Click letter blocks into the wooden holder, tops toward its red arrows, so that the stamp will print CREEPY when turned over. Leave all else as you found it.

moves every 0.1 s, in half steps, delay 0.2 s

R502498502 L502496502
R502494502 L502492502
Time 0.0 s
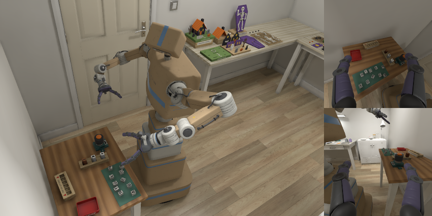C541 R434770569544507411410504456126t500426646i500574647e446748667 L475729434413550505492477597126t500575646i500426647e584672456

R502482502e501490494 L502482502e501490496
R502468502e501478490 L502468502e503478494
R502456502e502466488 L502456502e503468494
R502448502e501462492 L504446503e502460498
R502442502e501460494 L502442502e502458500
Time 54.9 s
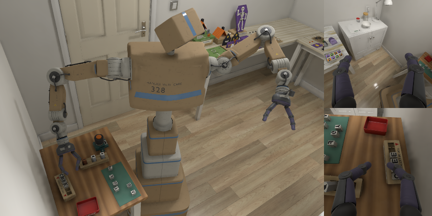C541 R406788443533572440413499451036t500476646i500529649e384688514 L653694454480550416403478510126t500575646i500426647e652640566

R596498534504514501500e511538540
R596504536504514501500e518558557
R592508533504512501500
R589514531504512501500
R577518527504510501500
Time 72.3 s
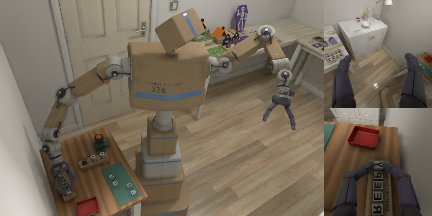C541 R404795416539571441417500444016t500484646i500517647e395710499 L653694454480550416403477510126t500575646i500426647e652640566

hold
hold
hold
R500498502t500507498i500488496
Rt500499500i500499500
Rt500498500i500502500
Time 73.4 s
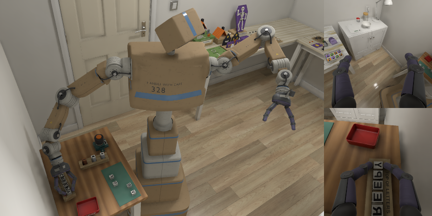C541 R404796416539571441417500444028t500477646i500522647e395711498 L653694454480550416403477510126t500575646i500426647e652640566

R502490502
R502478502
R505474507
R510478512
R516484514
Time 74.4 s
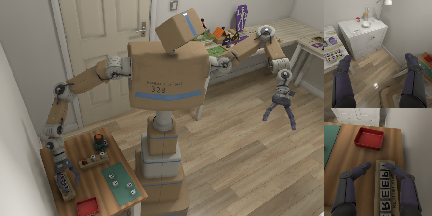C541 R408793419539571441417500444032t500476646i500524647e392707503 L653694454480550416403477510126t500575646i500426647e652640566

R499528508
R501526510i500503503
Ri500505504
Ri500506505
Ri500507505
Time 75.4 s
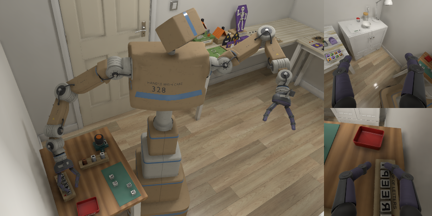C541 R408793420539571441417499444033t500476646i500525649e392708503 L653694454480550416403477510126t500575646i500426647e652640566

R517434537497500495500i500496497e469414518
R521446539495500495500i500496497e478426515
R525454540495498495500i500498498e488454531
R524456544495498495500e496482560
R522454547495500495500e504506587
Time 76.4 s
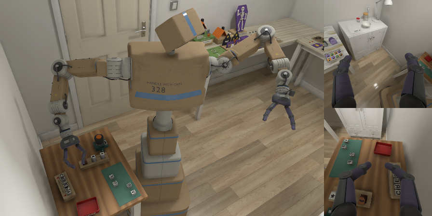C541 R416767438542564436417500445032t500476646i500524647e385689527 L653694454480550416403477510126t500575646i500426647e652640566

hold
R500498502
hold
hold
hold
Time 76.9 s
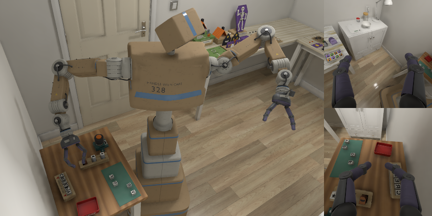C541 R416767438542564436417500445032t500476646i500524647e385689529 L653694454480550416403477510126t500575646i500426647e652640566

hold
hold
hold
hold
hold
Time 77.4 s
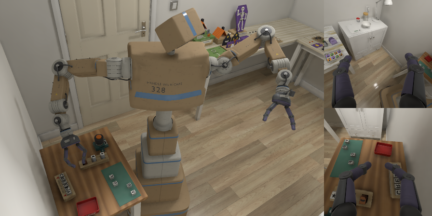C541 R416767438542564436417500445032t500476646i500524647e385689529 L653694454480550416403477510126t500575646i500426647e652640566

done
